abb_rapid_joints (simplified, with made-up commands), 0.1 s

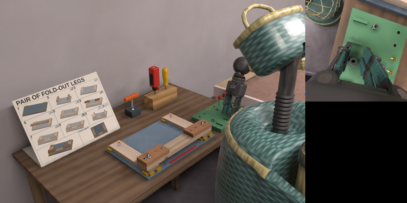R joints 129 71 45 113 118 72 -70, 623 -382 52, -7 34 -94, 98 19 0, 31. Torso joints 505. Camera -418 644 862, 77 -44 -46, -52 -85 -5
MoveAbsJ [129.4,71.5,45.4,112.7,117.6,71.6,-70.2], v10, fine, tool0;
g_MoveTo 31.2;
Set_torso [504.5];

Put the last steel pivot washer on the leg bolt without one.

MoveAbsJ [129.3,71.4,45.4,112.6,117.6,71.5,-70.2], v10, fine, tool0;
